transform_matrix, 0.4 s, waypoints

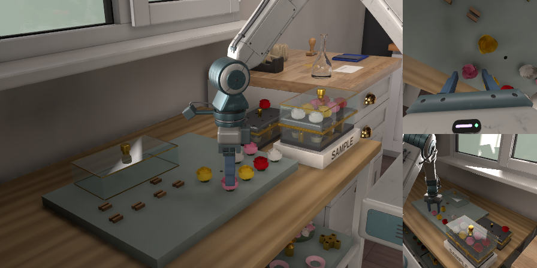R 447 256 64, 0 1 -100, 56 -83 -1, 56. Base. Camera -43 949 480, 59 -72 -35, -78 -62 -4
matrix: 0.831 0.556 -0.003 0.447 0.556 -0.831 0.006 0.256 0.001 -0.007 -1.000 0.064; gripper: 0.056
base: 0.000 0.000 0.000

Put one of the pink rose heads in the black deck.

matrix: 0.831 0.556 -0.001 0.447 0.556 -0.831 0.007 0.257 0.003 -0.006 -1.000 0.048
